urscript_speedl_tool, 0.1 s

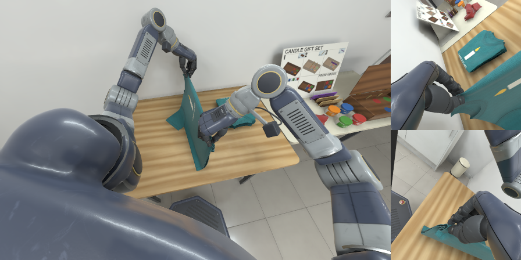R 48 390 213, -1 100 -1, -98 -2 -21, 0, tips 14 39 125, 22 50 126, 2 49 125, -13 47 122, -27 48 109. L -33 390 585, 0 100 0, -98 -1 -21, 0, tips 17 -37 125, 22 -52 126, 8 -50 126, -12 -47 122, -28 -49 109. Base. Head 30 56. Camera 1429, 0 83 56, 100 0 0

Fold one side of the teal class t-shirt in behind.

speedl(in_tool([0.013, -0.064, -0.114, 0.00, 0.00, 0.00]), a=5) # right
rq_move(255) # right
set_thumb([0.000, 0.000, 0.000]) # right
set_index([0.000, 0.000, 0.000]) # right
set_middle([0.000, 0.000, 0.000]) # right
set_ring([0.000, 0.000, 0.000]) # right
set_little([0.000, 0.000, 0.000]) # right
speedl(in_tool([0.013, -0.064, -0.118, 0.00, 0.00, 0.00]), a=5) # left
rq_move(255) # left
set_thumb([0.000, 0.000, 0.000]) # left
set_index([0.000, 0.000, 0.000]) # left
set_middle([0.000, 0.000, 0.000]) # left
set_ring([0.000, 0.000, 0.000]) # left
set_little([0.000, 0.000, 0.000]) # left
set_base([0.000, 0.000, 0.00])
set_head([0.00, 0.00])
